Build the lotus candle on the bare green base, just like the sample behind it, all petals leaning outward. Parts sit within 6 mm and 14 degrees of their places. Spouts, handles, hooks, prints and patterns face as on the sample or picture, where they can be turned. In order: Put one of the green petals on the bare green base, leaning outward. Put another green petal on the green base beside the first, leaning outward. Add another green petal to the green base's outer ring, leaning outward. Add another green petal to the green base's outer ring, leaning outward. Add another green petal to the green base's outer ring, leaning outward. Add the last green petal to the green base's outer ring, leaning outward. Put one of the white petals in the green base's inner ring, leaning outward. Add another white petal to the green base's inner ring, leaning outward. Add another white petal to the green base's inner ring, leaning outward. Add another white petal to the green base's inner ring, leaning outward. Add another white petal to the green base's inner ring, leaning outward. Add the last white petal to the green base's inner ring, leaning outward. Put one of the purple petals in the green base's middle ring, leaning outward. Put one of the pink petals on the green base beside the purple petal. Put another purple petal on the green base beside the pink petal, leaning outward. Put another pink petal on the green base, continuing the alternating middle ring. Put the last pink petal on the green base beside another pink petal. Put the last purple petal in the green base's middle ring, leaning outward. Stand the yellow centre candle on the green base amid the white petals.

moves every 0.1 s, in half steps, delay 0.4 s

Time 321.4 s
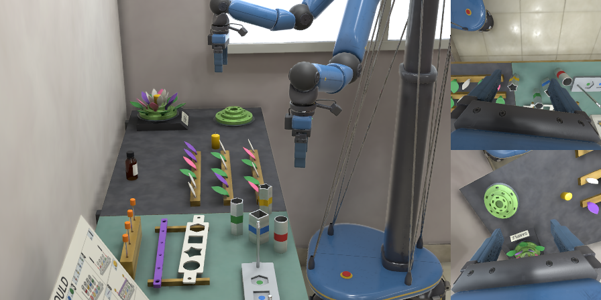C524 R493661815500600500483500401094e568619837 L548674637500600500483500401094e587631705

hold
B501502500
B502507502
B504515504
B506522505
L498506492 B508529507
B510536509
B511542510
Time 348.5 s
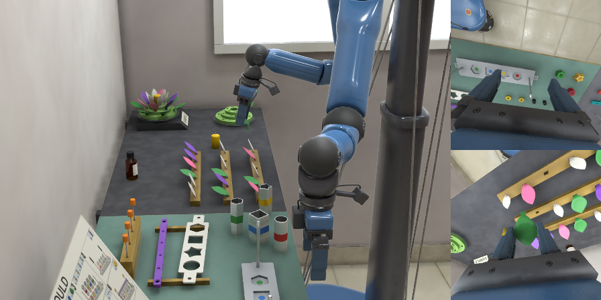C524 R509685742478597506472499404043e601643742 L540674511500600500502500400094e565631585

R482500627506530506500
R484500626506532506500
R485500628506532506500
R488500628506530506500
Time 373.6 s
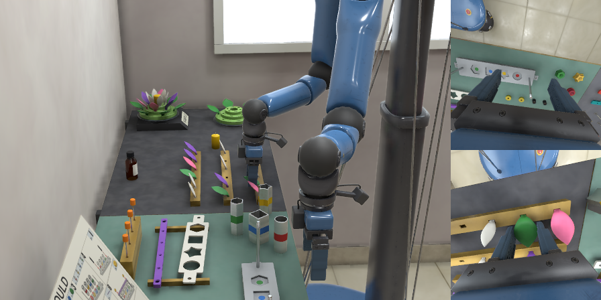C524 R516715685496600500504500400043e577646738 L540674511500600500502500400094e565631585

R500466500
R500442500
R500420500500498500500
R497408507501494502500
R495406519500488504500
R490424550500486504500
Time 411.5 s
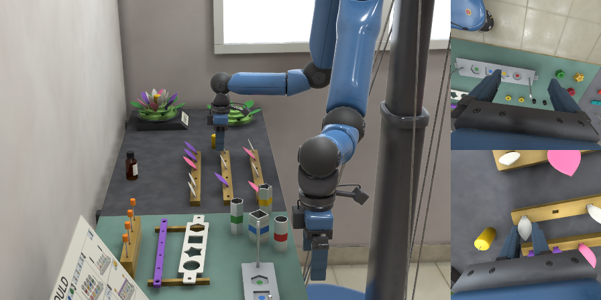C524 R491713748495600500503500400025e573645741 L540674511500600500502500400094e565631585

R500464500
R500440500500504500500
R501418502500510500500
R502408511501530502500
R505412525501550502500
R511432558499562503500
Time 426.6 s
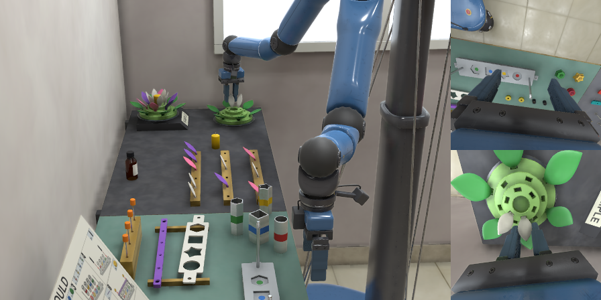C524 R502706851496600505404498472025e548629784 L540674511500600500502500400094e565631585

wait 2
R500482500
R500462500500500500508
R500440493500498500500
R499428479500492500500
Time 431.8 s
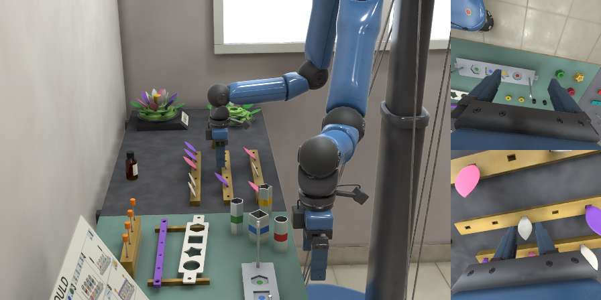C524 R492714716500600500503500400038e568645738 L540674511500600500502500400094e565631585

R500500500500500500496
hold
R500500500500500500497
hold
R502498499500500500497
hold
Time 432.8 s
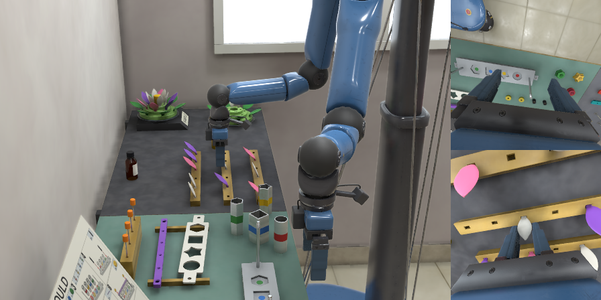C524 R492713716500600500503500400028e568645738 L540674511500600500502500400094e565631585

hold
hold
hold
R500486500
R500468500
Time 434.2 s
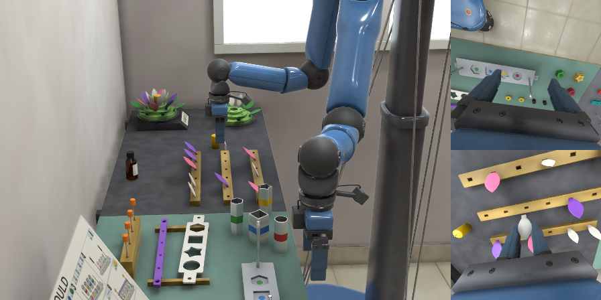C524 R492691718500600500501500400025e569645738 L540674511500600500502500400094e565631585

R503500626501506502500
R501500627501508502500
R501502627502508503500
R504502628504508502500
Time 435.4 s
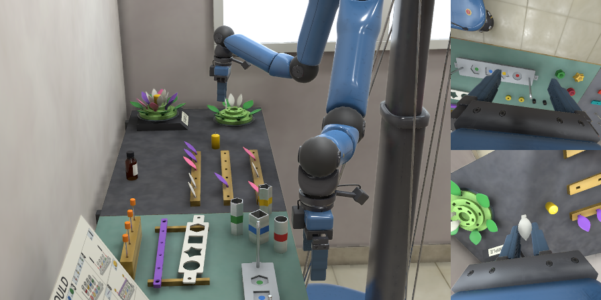C524 R493684796494600500485499401025e561643752 L540674511500600500502500400094e565631585

R503526615502506503500
R503544584
R502558550503502501500
R502554522
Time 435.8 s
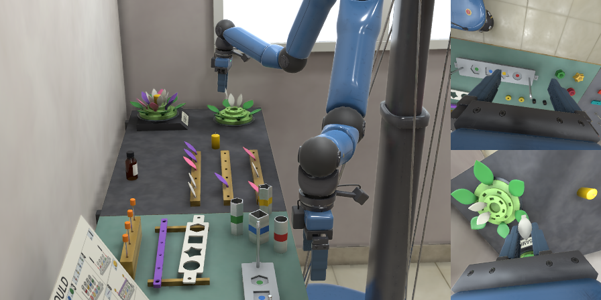C524 R494685823493600501479499402025e553638767 L540674511500600500502500400094e565631585

R501538506
R500520500
R500506500
hold
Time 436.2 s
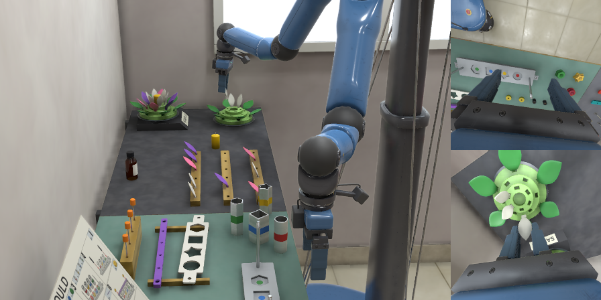C524 R494694842492600501477499403025e549632779 L540674511500600500502500400094e565631585

hold
hold
R502504499497502499500
R502508499495504496500
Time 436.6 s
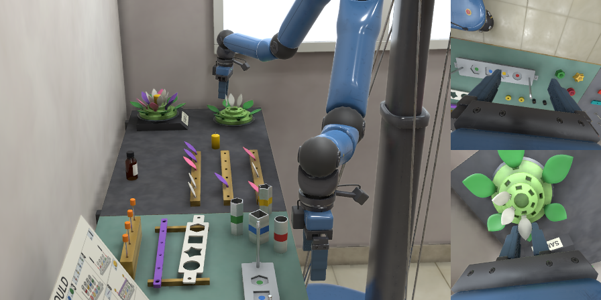C524 R494699843492600502477500403025e548631779 L540674511500600500502500400094e565631585

R503510501
R501512502
R500514500
R500512500
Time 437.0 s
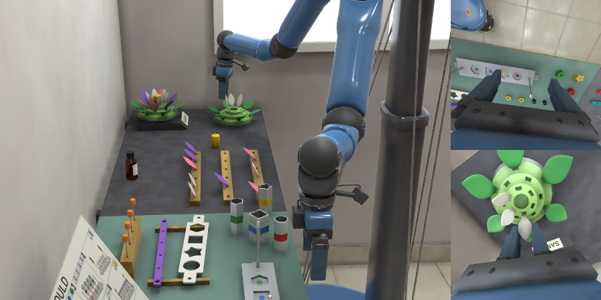C524 R494700842493600501475499403025e548631780 L540674511500600500502500400094e565631585

R500514500
R502518499
R502520499
R500518500
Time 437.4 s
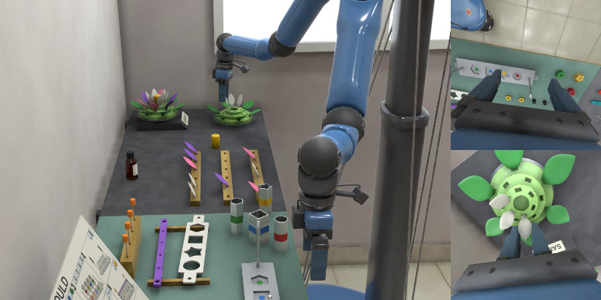C524 R494703843494600500475498403025e547630781 L540674511500600500502500400094e565631585

R500514500
hold
hold
hold
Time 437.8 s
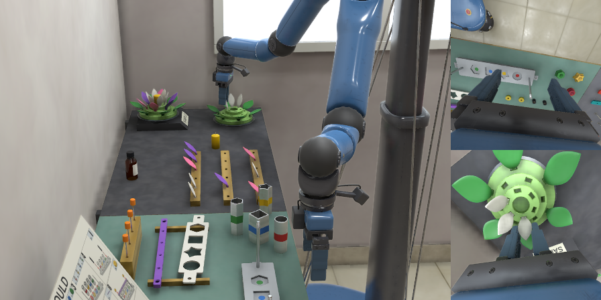C524 R494705843494600500475498403025e546629782 L540674511500600500502500400094e565631585

R502508499500502500500
R500504500502502499505
R500502500
R500502500500502500500
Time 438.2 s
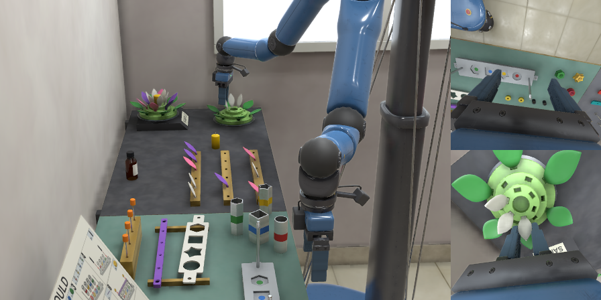C524 R494706843493600500475499403025e546629782 L540674511500600500502500400094e565631585

hold
hold
hold
hold
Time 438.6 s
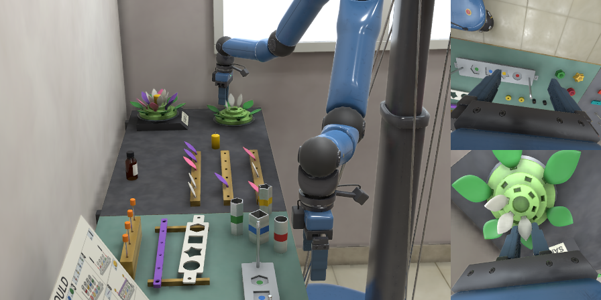C524 R494706843494600501474499403025e546629781 L540674511500600500502500400094e565631585

hold
R500498500
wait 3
R500482500
R502460499500500500508
R502438492500498500500
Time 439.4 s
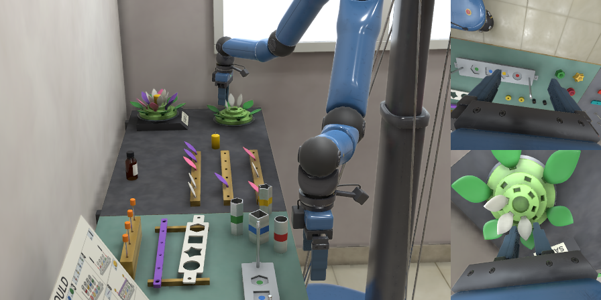C524 R494706843494600501473499404030e546629781 L540674511500600500502500400094e565631585

R505426476
R509434444500496500500
R515454412499494498500
R518476389499494498500
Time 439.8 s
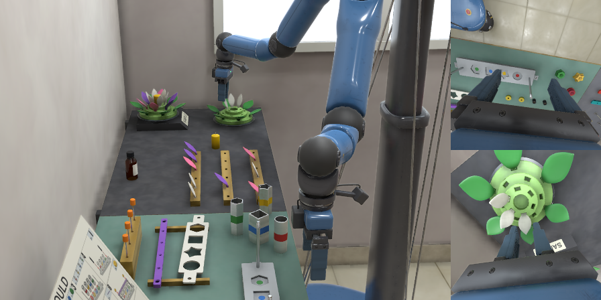C524 R494700842494600501473499404030e547630781 L540674511500600500502500400094e565631585

R520492377500492500500
R522500373500492500500
R521502374499492498500
R521502374497494499500
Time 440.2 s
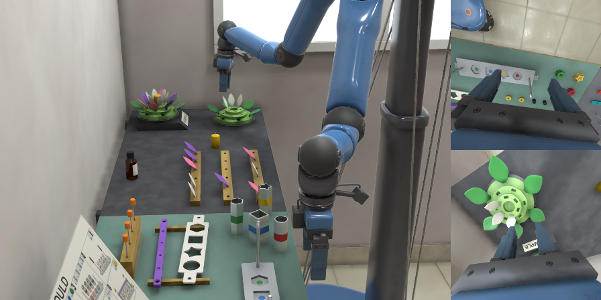C524 R496687828494600501477500403038e552636771 L540674511500600500502500400094e565631585

R521502374498494501500
R521502374498492501500
R522502373497492499500
R522502373499492498500
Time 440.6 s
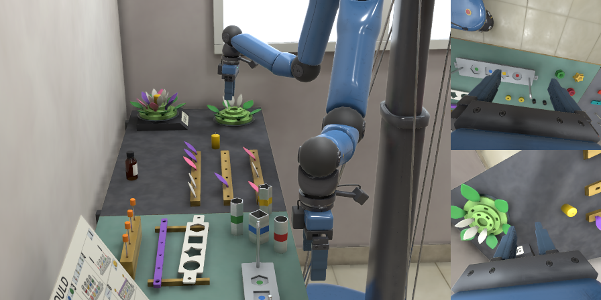C524 R501686801494600502482500402038e564643753 L540674511500600500502500400094e565631585

R521502374499492498500
R521502374498492501500
R521502374498494501500
R521502374497494499500
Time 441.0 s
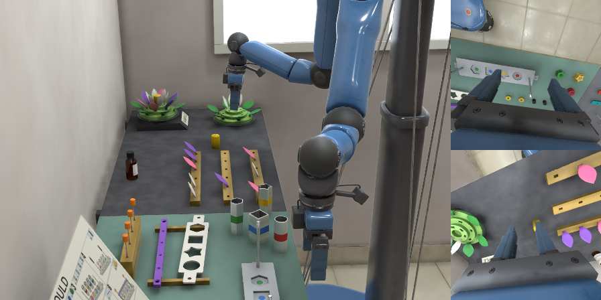C524 R505686773494600501488500401038e578646741 L540674511500600500502500400094e565631585

R521502371497492499500
R520502372497492499500
R521504374497492499500
R522512376497492499500
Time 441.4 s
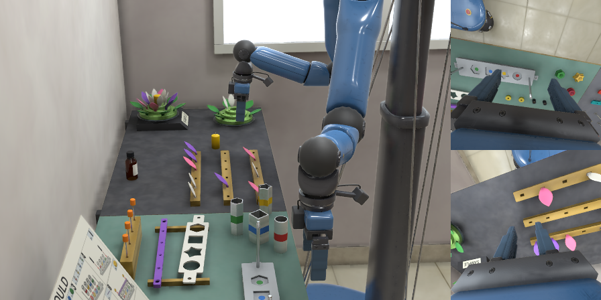C524 R510686746494600501493501400038e590645739 L540674511500600500502500400094e565631585

R519524384497494499500
R514546410497494499500
R509562441497494499500
R506560471
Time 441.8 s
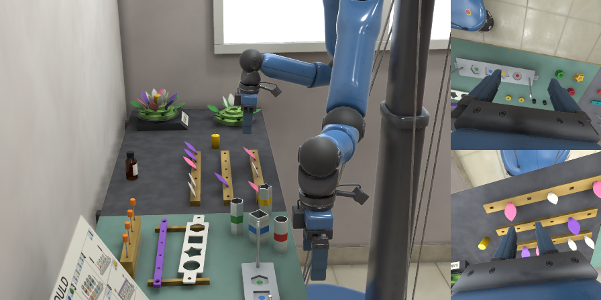C524 R514687718494600501499501400038e592645745 L540674511500600500502500400094e565631585

R502548492
R500526500
R500508500500500500500
hold
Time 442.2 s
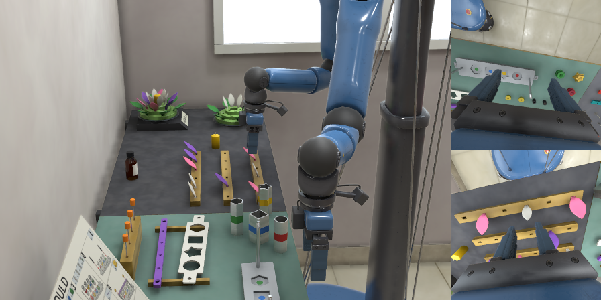C524 R517697701494600500503501400038e587645746 L540674511500600500502500400094e565631585

hold
R500516500
R502532499499498498500
R502540499
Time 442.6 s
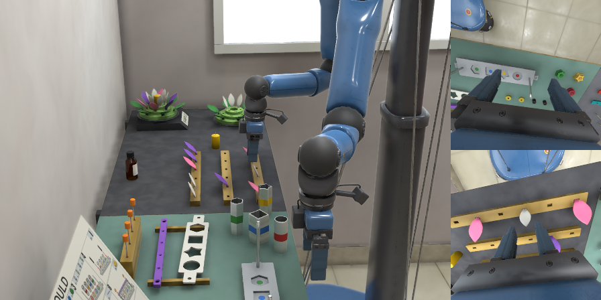C524 R517702701494600500503500400038e587645746 L540674511500600500502500400094e565631585

R500540500
R500534500
R500522500
R500510500
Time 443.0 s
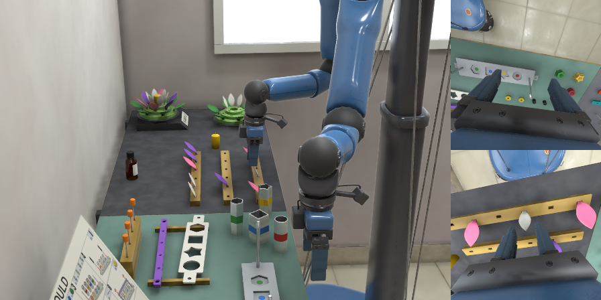C524 R517707701495600500504500400038e586645746 L540674511500600500502500400094e565631585

hold
hold
R501498502500500500497
R501500502500500500496
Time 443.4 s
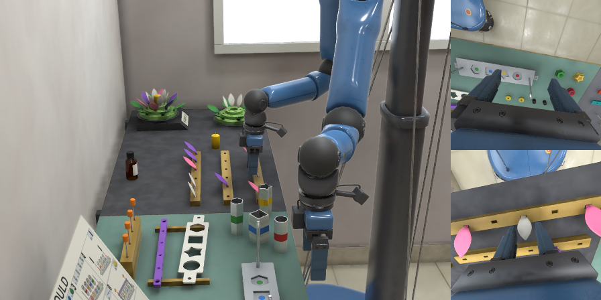C524 R517713701495600500504500400038e586645745 L540674511500600500502500400094e565631585

R500500500
hold
R500498500500500500497
hold
R500500500500500500497
hold
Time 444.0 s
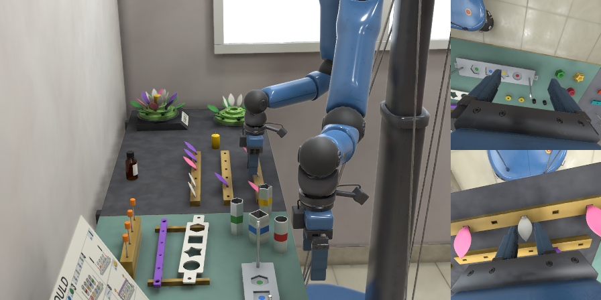C524 R517714701495600500504500400034e586645745 L540674511500600500502500400094e565631585

R500500500500500500497
hold
R500500500500500500497
hold
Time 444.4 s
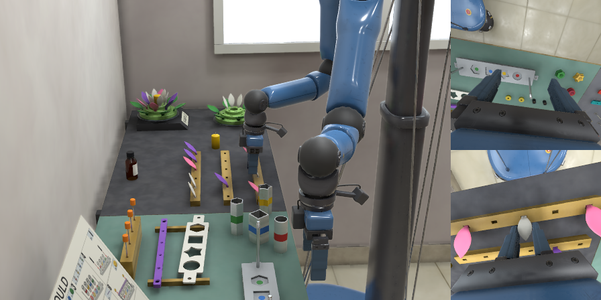C524 R517713701495600500504500400028e586645745 L540674511500600500502500400094e565631585

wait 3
R500486500
R500468500
R501446502
R501426502500498500500
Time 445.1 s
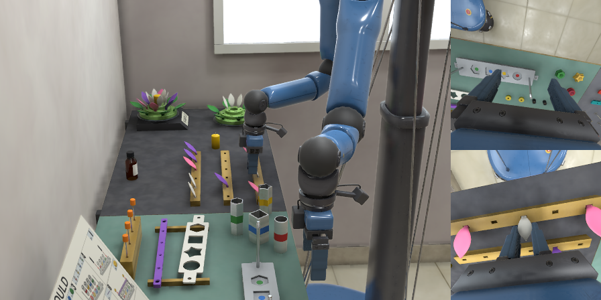C524 R517713701495600500504500400025e586645745 L540674511500600500502500400094e565631585

R499412505500494500500
R497408518501488502500
R493426546501484502500
R488450577500484500500
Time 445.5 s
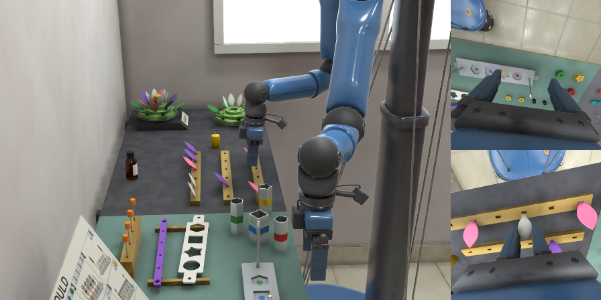C524 R517704701495600500504500400025e586645746 L540674511500600500502500400094e565631585

R484474602500484500500
R482490615501482502500
R483498620500480504500
R483500620500480504500
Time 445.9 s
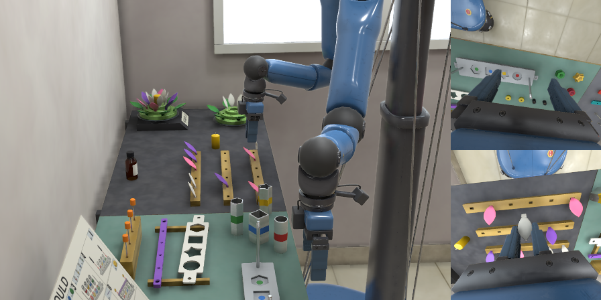C524 R516687708494600499513500401025e588645746 L540674511500600500502500400094e565631585

R481502621501482502500
R481502621503482501500
R481502621503482501500
R479502622501480502500
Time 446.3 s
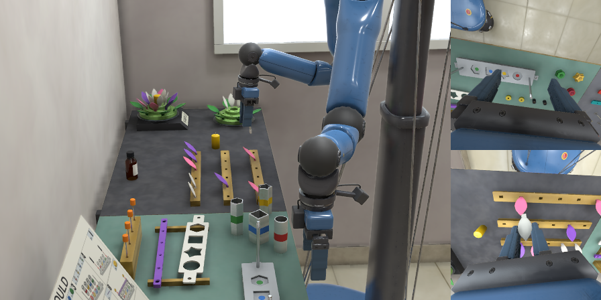C524 R512684733492600497527499404025e594644743 L540674511500600500502500400094e565631585

R480500623502480503500
R482500622502482503500
R483500620501482502500
R481500621501480502500
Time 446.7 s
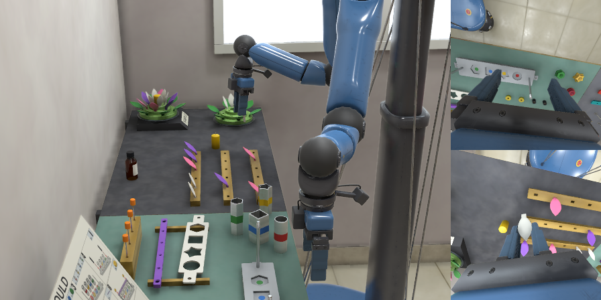C524 R508685759492600495540499408025e588645738 L540674511500600500502500400094e565631585

R482502622501480502500
R482502622501482502500
R481500621501482502500
R481502621501482502500
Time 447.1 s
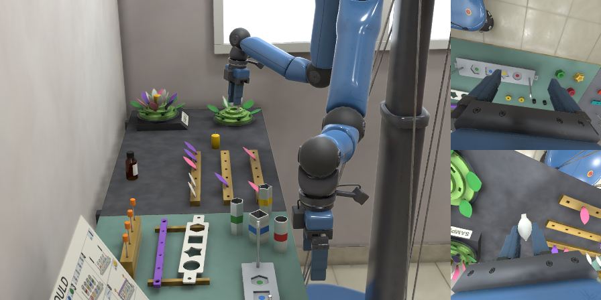C524 R504684785491599493553499415025e575646743 L540674511500600500502500400094e565631585

R482514615498482501500
R485528604498484501500
R489546576501488502500
R494558545
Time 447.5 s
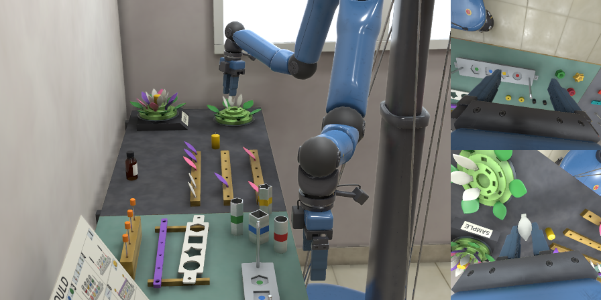C524 R500685811490599492565500424025e562642758 L540674511500600500502500400094e565631585

R498552520503498501500
R500536507
R501518502
hold
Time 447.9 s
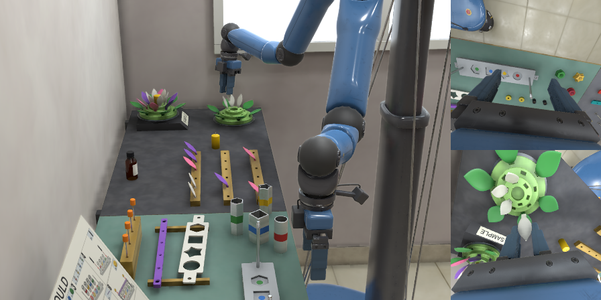C524 R497693830491599489572499431025e553635773 L540674511500600500502500400094e565631585

hold
R500500500
hold
R502504499498496497500
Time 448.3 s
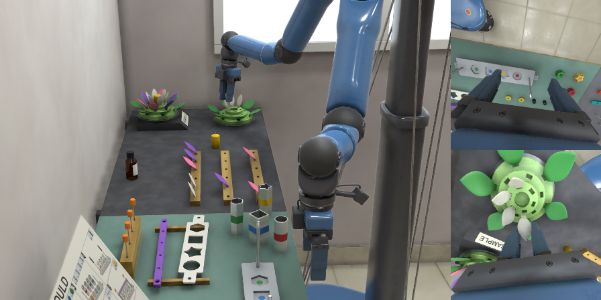C524 R497699832491599490572500431024e552634775 L540674511500600500502500400094e565631585

R503508498497492495500
R502510499
R500512500499498498500
R500512500
R500512500
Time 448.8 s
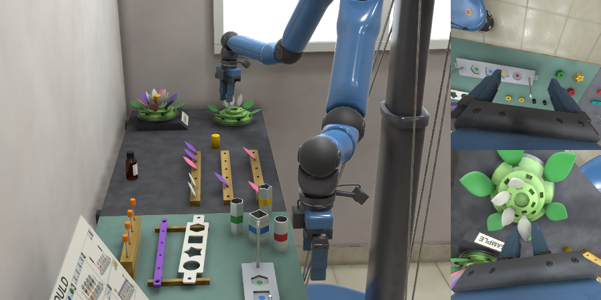C524 R497700832492599489573499432024e551634776 L540674511500600500502500400094e565631585

R500514500
R500520500
R501528502
R503534501
